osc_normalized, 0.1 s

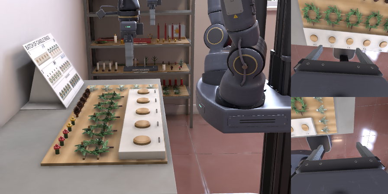R 337 -471 314, 0 0 -100, 0 -100 0, 110. L 424 138 248, 0 0 -100, 0 -100 0, 110. Base. Camera 373 1280 459, 0 -96 -29, -100 0 -2

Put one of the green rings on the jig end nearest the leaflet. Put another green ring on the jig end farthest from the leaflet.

[0.026, 0.041, -0.037, 0.002, 0.004, 0.000, -0.45, 0.012, 0.027, -0.022, 0.002, 0.004, 0.000, -0.45, 0.000, 0.000, 0.000]
